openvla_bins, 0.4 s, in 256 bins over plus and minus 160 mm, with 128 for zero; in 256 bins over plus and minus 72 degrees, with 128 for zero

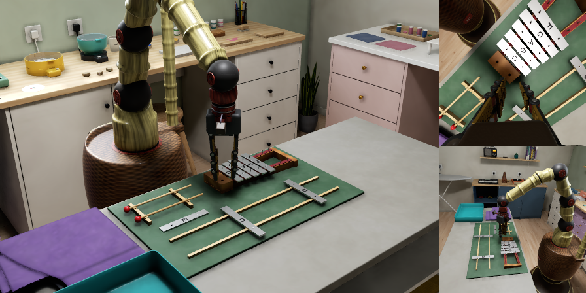R 13 67 1488, 2 90 44, 100 1 -6, 34. Base. Camera 789, -1 -90 -44

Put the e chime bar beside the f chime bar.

83 154 75 128 175 151 66 128 128 128
